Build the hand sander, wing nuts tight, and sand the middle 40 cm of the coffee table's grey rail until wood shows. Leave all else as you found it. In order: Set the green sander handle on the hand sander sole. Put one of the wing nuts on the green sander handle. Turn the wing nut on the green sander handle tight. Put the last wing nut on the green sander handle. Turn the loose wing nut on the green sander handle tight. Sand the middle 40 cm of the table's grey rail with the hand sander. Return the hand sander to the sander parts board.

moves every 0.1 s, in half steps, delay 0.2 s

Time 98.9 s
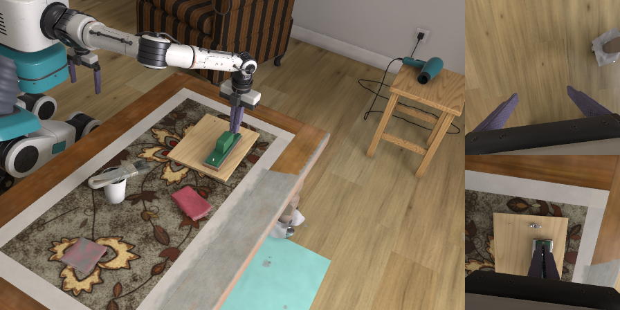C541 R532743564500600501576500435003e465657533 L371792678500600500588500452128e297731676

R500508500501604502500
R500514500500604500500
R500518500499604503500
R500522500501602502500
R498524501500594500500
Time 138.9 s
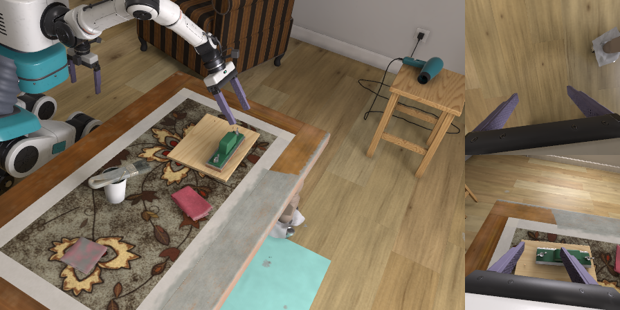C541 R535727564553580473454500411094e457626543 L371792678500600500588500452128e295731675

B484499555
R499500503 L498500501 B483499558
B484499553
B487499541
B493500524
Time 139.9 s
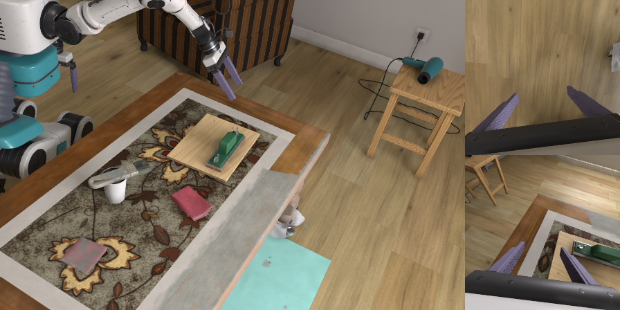C541 R532727595558580484473500404094e459626554 L348792672500600500596500472128e276731654

R501500497 B483501444
B486501451
B490500466
R499500503 B495500484
R500500504 L498502501
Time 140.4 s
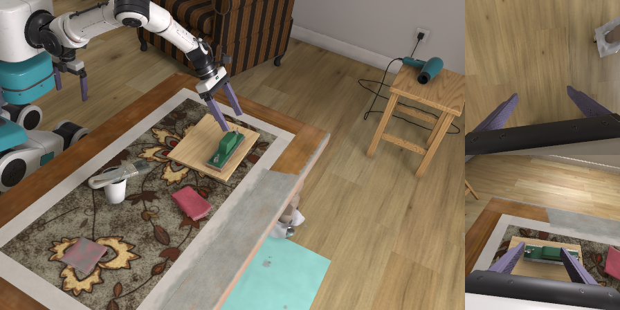C541 R528727547554580473455501411094e449626523 L363792660500600500589500454128e289731656

hold
hold
hold
hold
R504514498501494502500
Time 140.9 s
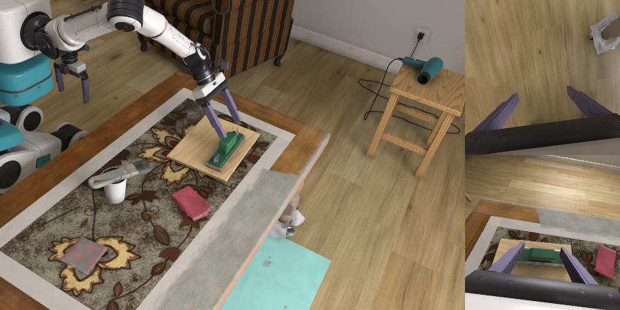C541 R527727545553580473454500411094e449626523 L364792659500600500588500452128e289731656

R506530494501488502500
R506540494501492502500
R502544499
R500550500
R500550500
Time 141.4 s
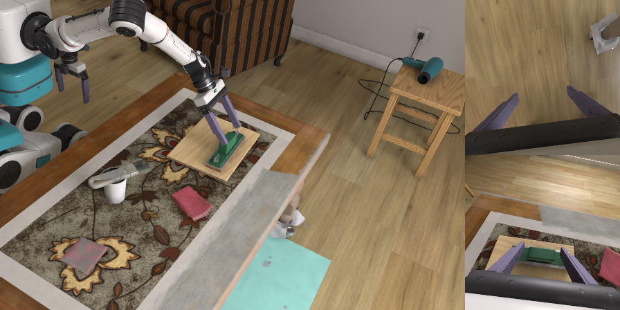C541 R528735544553581476459500409094e451630522 L364792659500600500588500452128e289731656

R500540500
R500524500
R500512500
hold
hold
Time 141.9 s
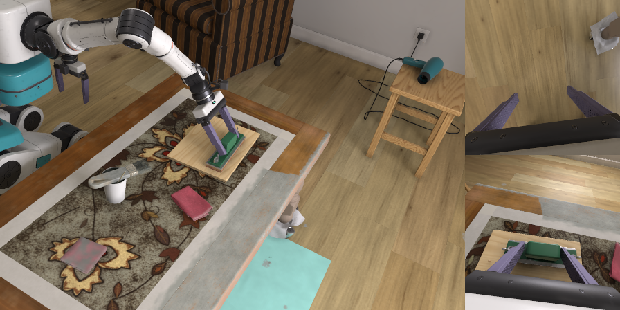C541 R528744544554581476458500409094e455637521 L364792659500600500588500452128e289731656

R500498500500500500460
R498498501500500500460
R498500501500500500460
R500500500500500500460
R500500500500500500490
R500500500500500500490
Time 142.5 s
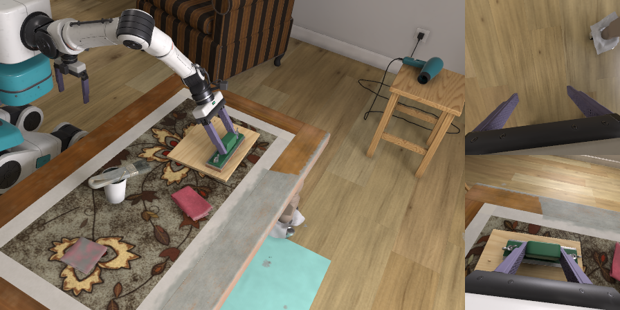C541 R528744544554581476458500409079e455637521 L364792659500600500588500452128e289731656

R500500500500500500490
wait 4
R506474494
R514450483
R536454458500502500500
R555478434500504500500e497496499
R566492424499506498500e506512499
R566498421499506498500e512528493
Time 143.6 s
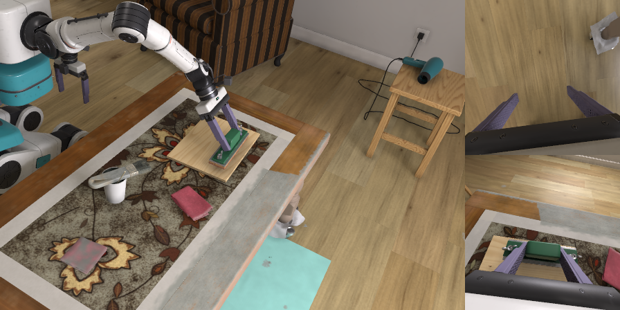C541 R534737537553581476458500409079e452633521 L364792659500600500588500452128e289731656

R565504419499506498500e515538490
R566504421499504498500
R560512427499504498500
R553522435
R541532453
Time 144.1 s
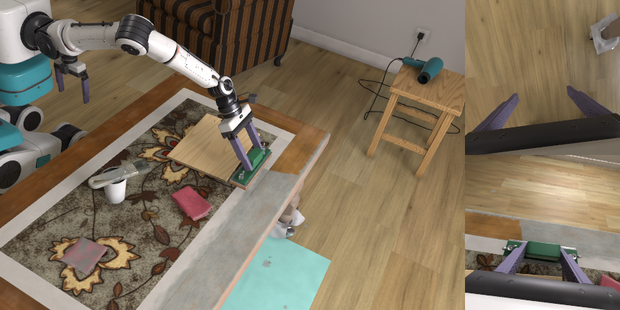C541 R552738515551581473453500412079e456644518 L364792659500600500588500452128e289731656

R527536470
R513532486
R503526496
R500520500
R498524501500502500500
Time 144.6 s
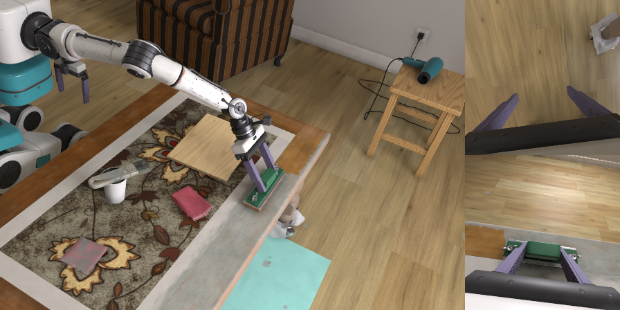C541 R560747505552581472453500412079e459657518 L364792659500600500588500452128e289731656

R498526501
R496526502
hold
hold
R484528479
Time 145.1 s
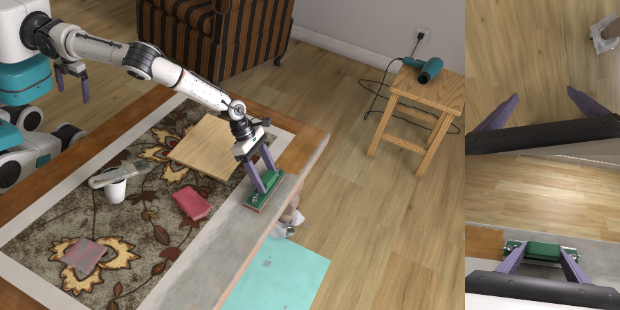C541 R560747505553580471452500412079e459658518 L363792659500600500588500452128e289731656

R461530441
R442532409500500504500
R434532399
R458534443
R500536525
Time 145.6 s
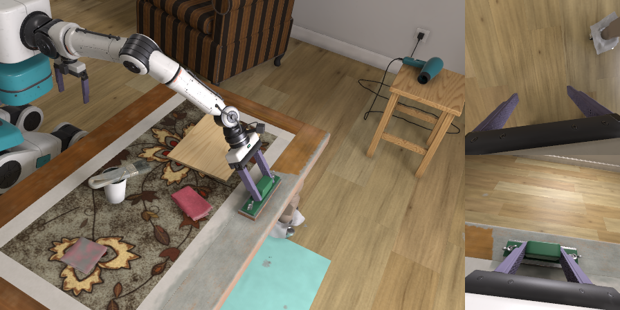C541 R554747492554579472453502412080e456649515 L363792659500600500588500452128e289731656

R531538583
R545538608
R522538566
R479538486
R449538430
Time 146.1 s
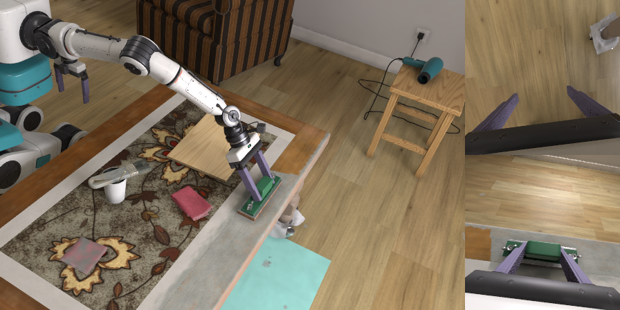C541 R559748501553579470451499413079e459656518 L364792659500600500588500452128e289731656

R432538400
hold
R499540523
R530540581
R545542608
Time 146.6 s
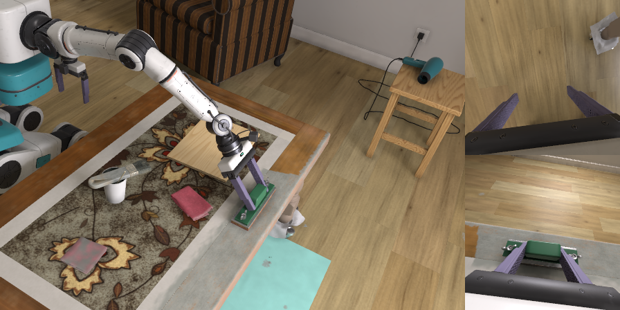C541 R551748487554579471453500412079e457650516 L363792659500600500588500452128e289731656

R518540563
R476542486 L500500500
R447542431
R432542400
R455542442
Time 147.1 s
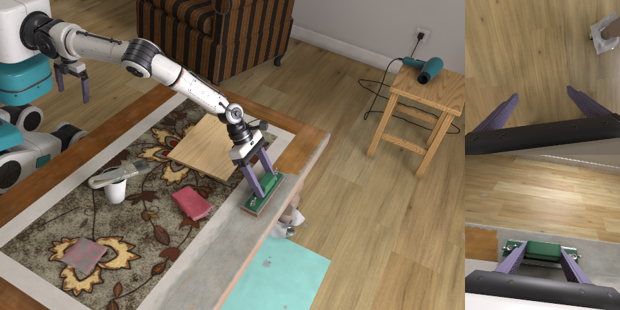C541 R557748498554579471453500412079e458652517 L363792659500600500588500452128e288731656

R497542524
R529542582
R545542608
R519542565
R475542486
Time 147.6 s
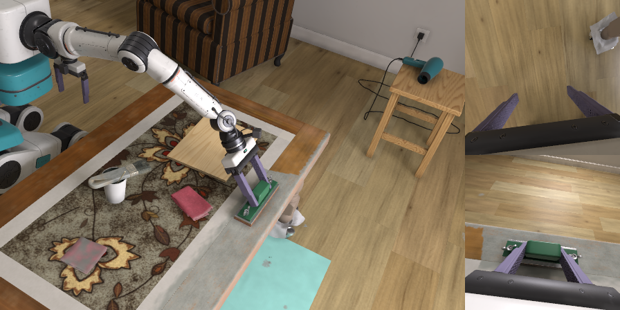C541 R557748497553579470451500413079e459655518 L363792659500600500588500452128e289731656

R445542432
R432542400
R443542419
R463540461
hold
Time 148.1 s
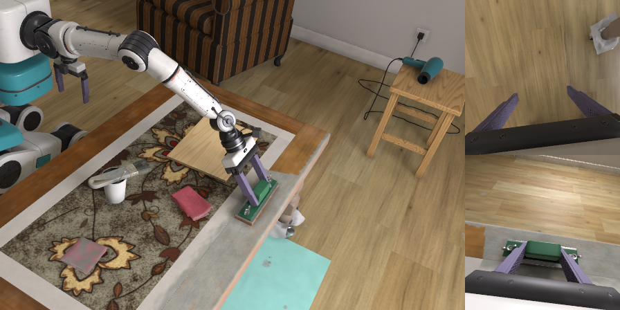C541 R551748487554579471453500412079e456649515 L363792659500600500588500452128e288731656

hold
R487542505
R506542540
R526542582
R540544608
R535544599
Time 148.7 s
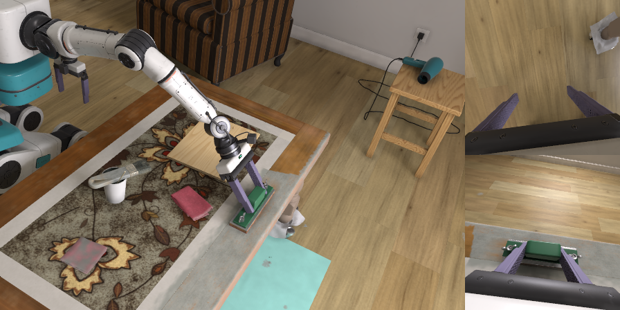C541 R552748489554579470452500412079e458651517 L364792659500600500588500452128e289731656

R498544530
R456544453
R434544406
R437544409
R474544482
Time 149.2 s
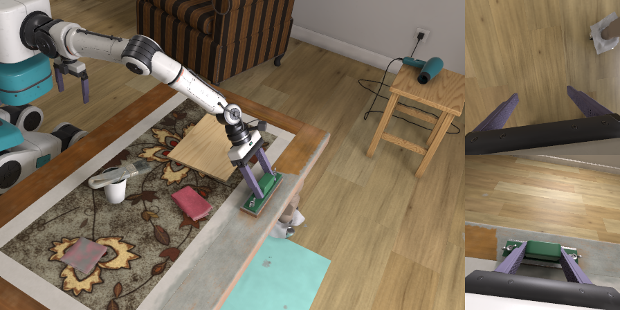C541 R555748495554579471453500412079e458650517 L363792659500600500588500452128e288731656

R515546558
R539546602
R536546596
R497546529
R457546455
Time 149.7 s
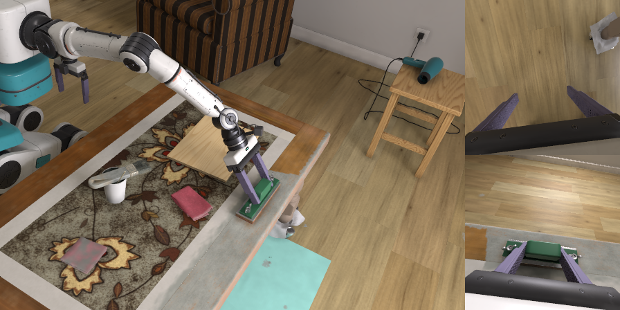C541 R558748499554579470451500413079e459656518 L363792659500600500588500452128e289731656

R433546409
R435546410
R474546482
R515546558
R539548602
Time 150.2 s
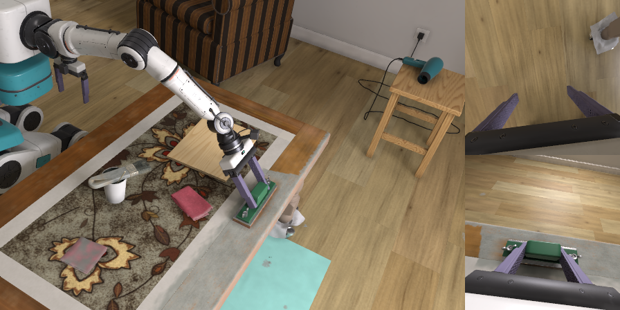C541 R551748487554579471453500412079e457649517 L363792659500600500588500452128e289731656

R533546596
R496546530
R458546457
R435546410
R434546408
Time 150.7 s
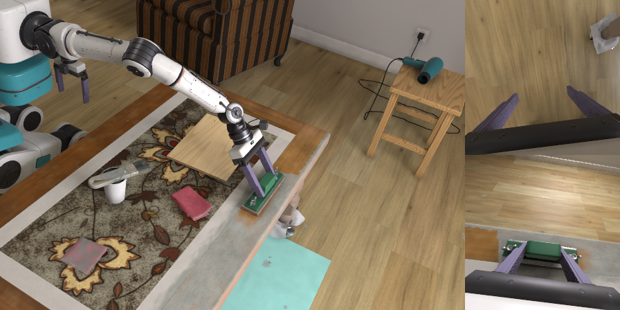C541 R558748500554579471452500412079e459652519 L363792659500600500588500452128e288731656

R472546481
R513546559
R539546602
R535546595
R497546529
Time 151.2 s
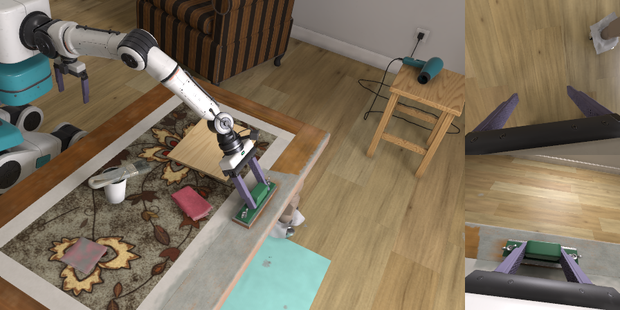C541 R555748494554579470451500413079e459653518 L363792659500600500588500452128e289731656

R457546458
R434546411
R434546408
R473546480
R513546559
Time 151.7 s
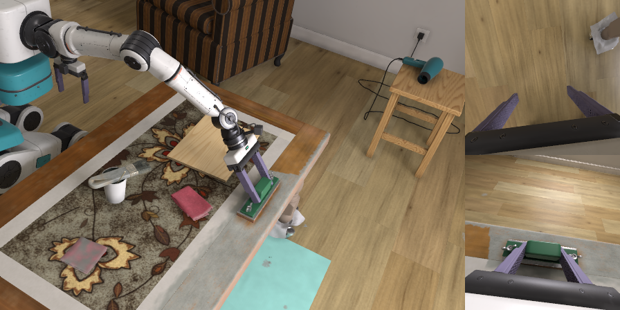C541 R553748490555579471454500411079e457649517 L363792659500600500588500452128e288731656

R537546603
R535546595
R496546527
R457546455
R433546409
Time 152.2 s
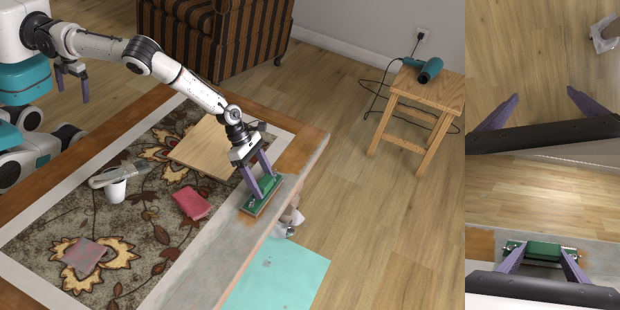C541 R559748502554579470451500413079e460655519 L363792659500600500588500452128e289731656

R435544410
R473546480
R513546559
R537546603
R533546596
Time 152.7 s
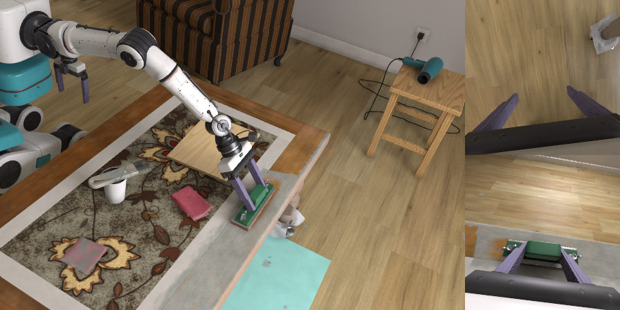C541 R552748489554579471452500412079e458650518 L363792659500600500588500452128e289731656

R497546529
R457546455
R434546408
R432546403
R449546439
